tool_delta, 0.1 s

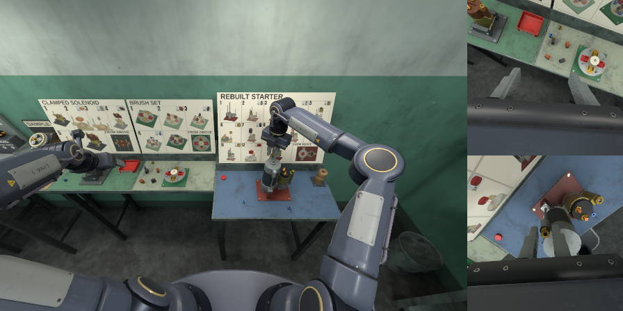R 171 530 536, 0 100 1, 78 0 -63, 21. L -471 490 428, -14 82 56, 97 0 25, 76. Base. Head 0 45. Camera 749, 0 71 71, 100 0 0

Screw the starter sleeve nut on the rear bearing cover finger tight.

R500501501499500443500 L500500500 B500500500
